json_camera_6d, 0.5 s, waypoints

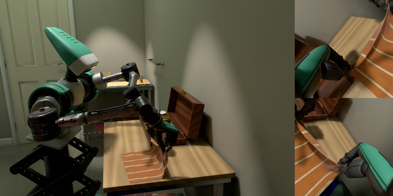R 69 198 976, 2 97 24, 82 -16 54, 0, tips 15 41 125, 25 50 125, 7 51 125, -10 43 56, -22 42 51. L 30 168 1183, 3 97 24, -97 -3 22, 0, tips 14 -38 125, 24 -48 125, 6 -49 125, -10 -43 56, -22 -42 51. Base. Camera 547, -3 -97 -24
{"right": {"position": [0.069, 0.198, 0.976], "rotation": [-0.566, -0.186, 0.803, 0.824, -0.157, 0.544], "gripper": 0.000, "thumb": [0.015, 0.041, 0.125], "index": [0.025, 0.050, 0.125], "middle": [0.007, 0.051, 0.125], "ring": [-0.010, 0.043, 0.056], "little": [-0.022, 0.042, 0.051]}, "left": {"position": [0.030, 0.168, 1.183], "rotation": [-0.224, 0.241, -0.944, -0.974, -0.030, 0.223], "gripper": 0.000, "thumb": [0.014, -0.038, 0.125], "index": [0.024, -0.048, 0.125], "middle": [0.006, -0.049, 0.125], "ring": [-0.010, -0.043, 0.056], "little": [-0.022, -0.042, 0.051]}, "base": [0.000, 0.000, 0.000]}

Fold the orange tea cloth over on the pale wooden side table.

{"right": {"position": [0.052, 0.207, 0.975], "rotation": [-0.572, -0.183, 0.800, 0.820, -0.160, 0.550], "gripper": 0.000, "thumb": [0.017, 0.061, 0.117], "index": [0.021, 0.040, 0.122], "middle": [0.006, 0.043, 0.121], "ring": [-0.010, 0.043, 0.056], "little": [-0.022, 0.042, 0.051]}, "left": {"position": [0.013, 0.174, 1.181], "rotation": [-0.210, 0.241, -0.948, -0.977, -0.026, 0.210], "gripper": 0.000, "thumb": [0.017, -0.061, 0.117], "index": [0.021, -0.040, 0.121], "middle": [0.005, -0.041, 0.121], "ring": [-0.010, -0.043, 0.055], "little": [-0.021, -0.041, 0.051]}, "base": [0.000, 0.000, 0.000]}
